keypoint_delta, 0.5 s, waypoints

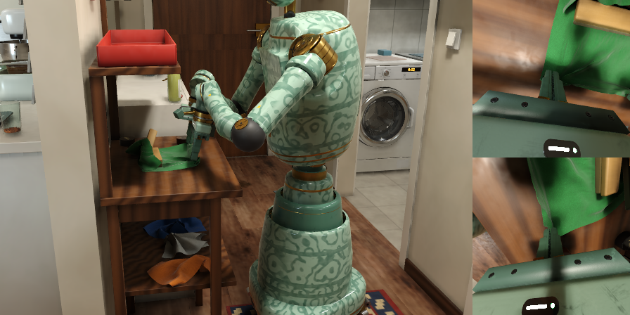R -166 503 1723, -23 97 -6, -96 -24 -18, 2. L -135 503 1534, -23 97 -4, -19 -1 98, 2. Base. Camera 1324, 0 31 95, 100 0 0

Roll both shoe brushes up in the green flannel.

R514505500510502501519506503 L514506500515503497513503506 B500500500
